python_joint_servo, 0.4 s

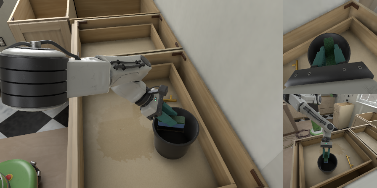R joints 41 104 -121 98 -138 58 106, 948 -87 192, 70 -29 -65, -38 -92 1, 30. Torso joints 415. Camera 738 -488 779, 16 67 -73, 98 -21 2
arm.servo_j([0.709, 1.815, -2.117, 1.713, -2.403, 1.008, 1.852])
arm.gripper.move(0.030)
torso.move(0.415)

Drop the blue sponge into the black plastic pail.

arm.servo_j([0.654, 1.756, -2.137, 1.600, -2.420, 0.976, 1.829])
arm.gripper.move(0.021)
